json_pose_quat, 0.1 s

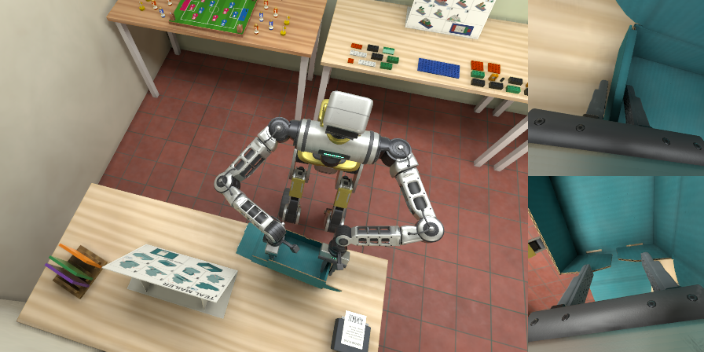R 441 -148 861, 1 1 -100, 100 -5 1, 73. L 476 76 816, 50 -9 -86, -11 -99 4, 25. Base. Camera 752 -83 2188, -41 -13 -90, -24 97 -2
{"right": {"position": [0.441, -0.148, 0.861], "rotation": [0.002, 0.726, 0.688, 0.005], "gripper": 0.073}, "left": {"position": [0.476, 0.076, 0.816], "rotation": [0.033, 0.964, -0.046, 0.258], "gripper": 0.025}, "base": [0.000, 0.000, 0.000]}

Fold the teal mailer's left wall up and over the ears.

{"right": {"position": [0.440, -0.148, 0.851], "rotation": [-0.002, 0.726, 0.688, 0.000], "gripper": 0.074}, "left": {"position": [0.478, 0.081, 0.814], "rotation": [0.013, 0.965, -0.047, 0.257], "gripper": 0.000}}
